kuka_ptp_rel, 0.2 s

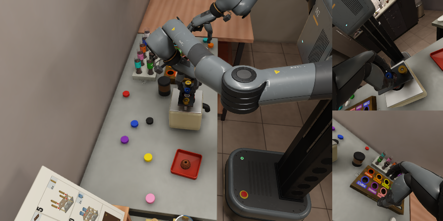R joints 42 99 -64 141 38 -51 78, 490 -260 996, 1 0 -100, 100 -1 1, 73, tips 17 2 123, 28 91 125, 6 91 125, -13 40 67. L joints 79 35 -74 80 119 -101 -113, 508 50 980, 1 1 -100, 100 10 1, 18, tips 17 -28 124, 25 -62 125, 6 -62 124, -14 -42 56. Torso joints 702. Base. Camera 472 717 1642, 12 -64 -76, -99 -16 -2

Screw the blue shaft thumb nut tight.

R: PTP_REL {A1 -0.01, A2 -0.02, A3 -0.01, A4 -0.05, A5 0.01, A6 0.04, A7 -0.03}
R: GRIP(72.9)
L: PTP_REL {A1 0.24, A2 -0.64, A3 0.12, A4 -0.60, A5 -0.14, A6 -1.15, A7 -1.16}
L: GRIP(20.1)
L: SET_thumb({thumb_x 0.0, thumb_y 1.9, thumb_z 0.3})
L: SET_index({index_x 0.1, index_y -2.0, index_z 0.1})
L: SET_middle({middle_x 0.0, middle_y -1.9, middle_z 0.2})
